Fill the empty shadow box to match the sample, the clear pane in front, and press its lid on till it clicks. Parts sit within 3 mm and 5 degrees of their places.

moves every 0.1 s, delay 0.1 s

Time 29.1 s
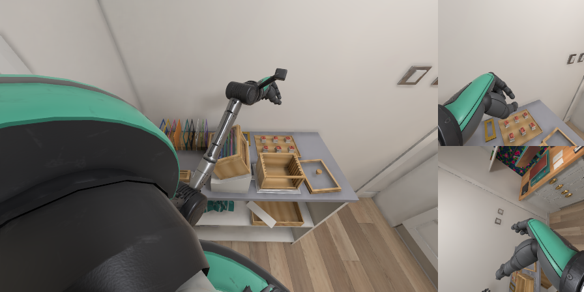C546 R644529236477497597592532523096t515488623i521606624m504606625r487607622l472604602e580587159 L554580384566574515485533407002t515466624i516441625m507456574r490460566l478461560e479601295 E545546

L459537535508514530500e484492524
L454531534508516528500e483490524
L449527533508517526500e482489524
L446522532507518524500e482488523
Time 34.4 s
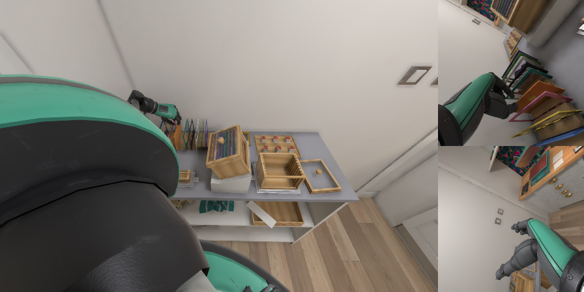C546 R644529236477497597592532523096t515488623i521606624m504606625r487607622l472604602e580587159 L445634416510592539401510500003t515467624i516440625m507456574r490460566l478461560e440579324 E545546

L499509500
L499508500500500500500
L498506500
L499504500
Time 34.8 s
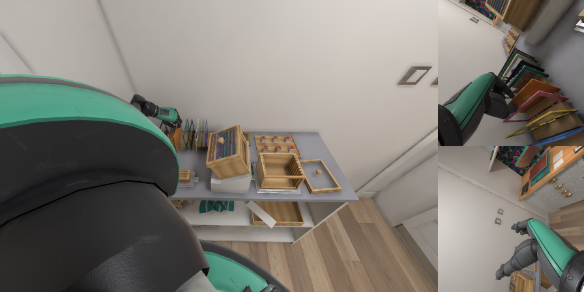C546 R644529236477497597592532523096t515488623i521606624m504606625r487607622l472604602e580587159 L445638416509592539401510500003t515467624i516440625m507456574r490460566l478461560e441578324 E545546

hold
hold
hold
hold
Lt500495500i500504500
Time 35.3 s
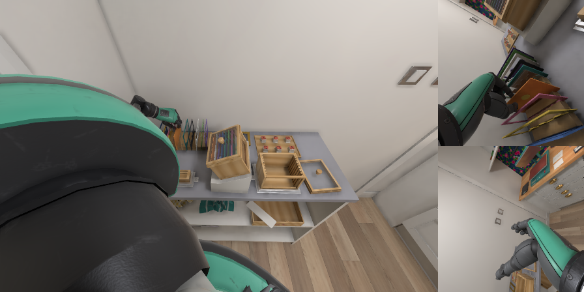C546 R644529236477497597592532523096t515488623i521606624m504606625r487607622l472604602e580587159 L444638416509592539400510500003t515467624i516440625m507456574r490460566l478461560e441577325 E545546

hold
Lt500495500i500504500
Lt500495500i501504500
Lt500495500i501504500
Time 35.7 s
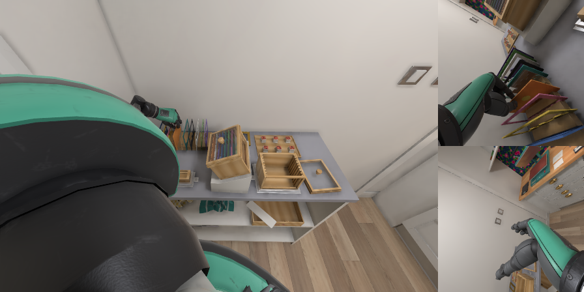C546 R644529236477497597592532523096t515488623i521606624m504606625r487607622l472604602e580587159 L444638416509592539401510500000t515462624i516444625m507456574r490460566l478461560e441577325 E545546

Li501505500
Lt500496498i500504498m500500499r500500499l501500499
Lt501495497i501506497m500500497r500500497l501500497
L500496500t501493498i501506498
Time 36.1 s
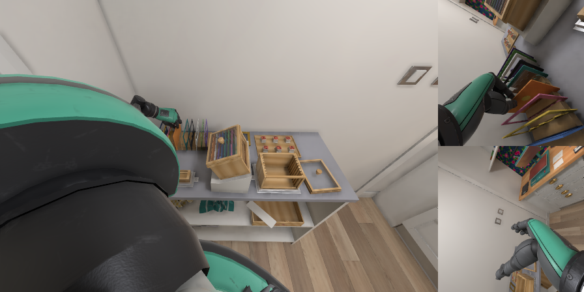C546 R644529236477497597592532523096t515488623i521606624m504606625r487607622l472604602e580586159 L444638416509592539401510500000t515460625i516446626m507456574r490460565l479461559e441577325 E545546

L500487500t501492498i501507498m500500497r500500497l500500497
L500478500m500500497r500500497
L500473500m500500497l500499498
L500466500
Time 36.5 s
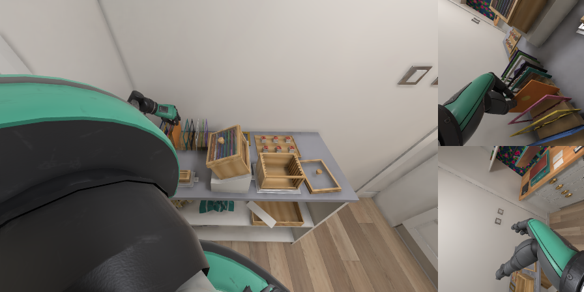C546 R644529236477497597592532523096t515488623i521606624m504606625r487607622l472604602e580587159 L444632416509592539400510500000t515459625i516446626m507456570r490460561l479461556e440579323 E545546

L500458499m500500497r500499498l500499498
L503450499500499500500
L506446499500498500500e503499502
L520452497500493500500
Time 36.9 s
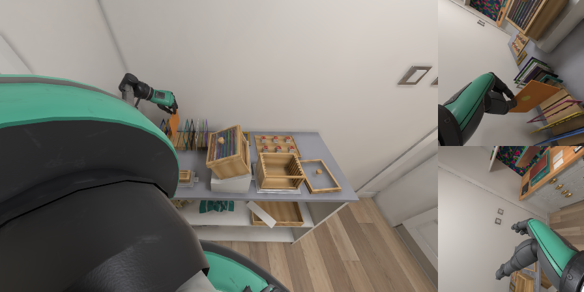C546 R644529236477497597592532523096t515488623i521606624m504606625r487607622l472604602e580587159 L445612416508592539400509499000t515459625i516447626m507456566r490459559l479460554e439580322 E545546

L541465495500485500500
L555475493499480499500
L559478493499479499500
L559478493500479500500
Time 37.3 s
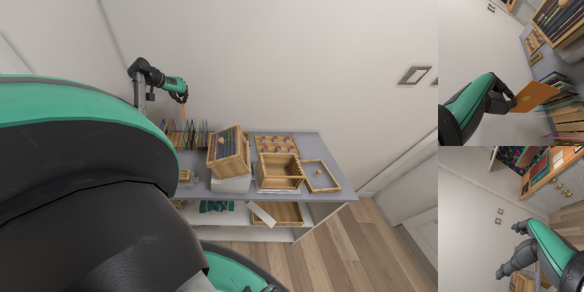C546 R644529236477497597592532523096t515488623i521606624m504606625r487607622l472604602e580587159 L462598414499592539403509475000t515459625i516447626m507456566r490459559l479460553e447587318 E545546

L558478493500478500500e533512493
L557478493500478499500e535507496
L558478493500479499500
L558477494500479500500
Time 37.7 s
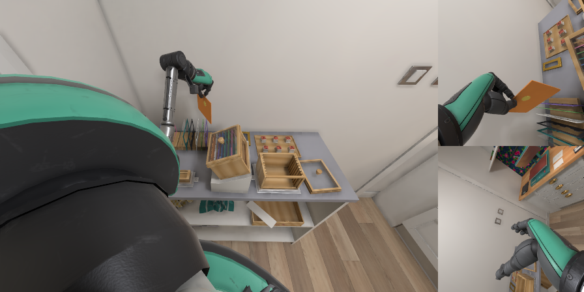C546 R644529236477497597592532523096t515488623i521606624m504606625r487607622l472604602e580587159 L487588411486592536417508446000t515459625i516447626m507456566r490459559l479460553e461592315 E545546

L558478494500478500500
L557478493500478500500
L557479493500479500500
L558483491500478500500
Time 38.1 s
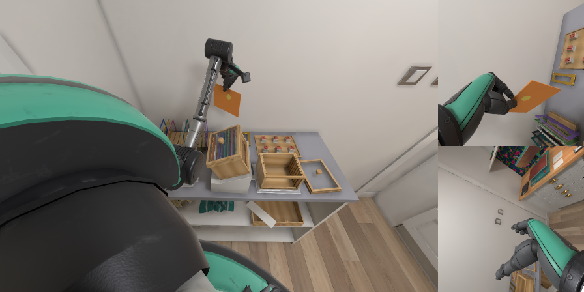C546 R644529236477497597592532523096t515488623i521606624m504606625r487607622l472604602e580587159 L512579408474592529439508422000t515459624i516447626m507456566r490459559l479460553e477589318 E545546

L558490486500476499500e535480506
L556499480501475499500e525481506
L553510476501475498500e522483503
L548520472502477498500e525488495
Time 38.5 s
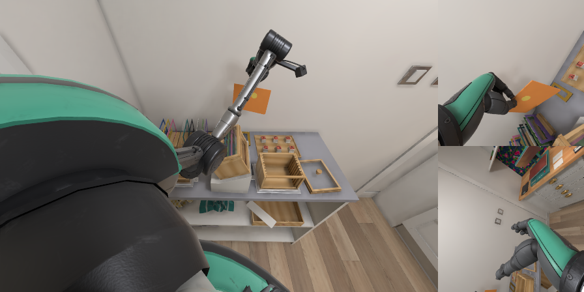C546 R644529236477497597592532523096t515488623i521606624m504606625r487607622l472604602e580587159 L537576400466592519471509405000t515459624i516447626m507456566r490459559l479460553e492580321 E545546

L543526469502481498500e528494486
L539531467501486498500e526499481
L535534465501491499500
L531537464501494500500
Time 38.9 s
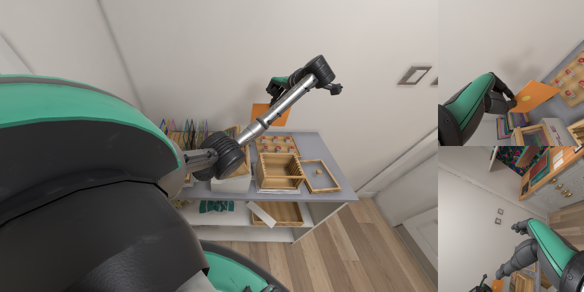C546 R644529236477497597592532523096t515488623i521606624m504606625r487607622l472604602e580587159 L555588386463592512497512401000t515459624i516447626m507456566r490459559l479460553e503577316 E545546

L529537465e511504485
L525534469500498500500e507501492
L520529474500498500500e506498496
L515524481e504497500
